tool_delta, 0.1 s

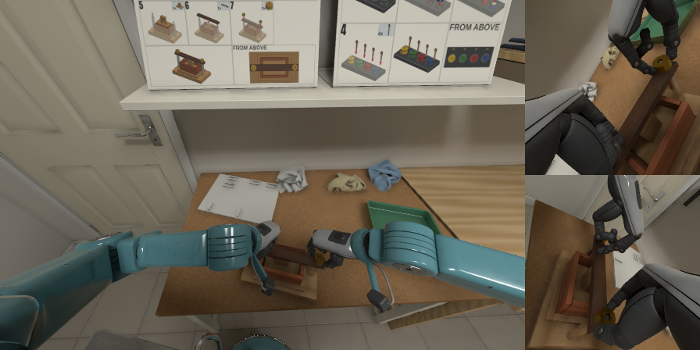R 152 479 189, 0 100 1, -74 -1 67, 12, tips 15 27 125, 15 64 126, 6 44 69. L 15 485 215, 1 100 1, -56 1 -83, 0, tips 21 -44 80, 17 -48 124, 6 -44 75. Base. Head 11 43. Camera 626, 0 68 73, 100 0 0

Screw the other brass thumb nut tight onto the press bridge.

R500500500500500500506t502495500i499505500m500500500 L500502511498499500500t500500500i498488503m500500500 B500500500
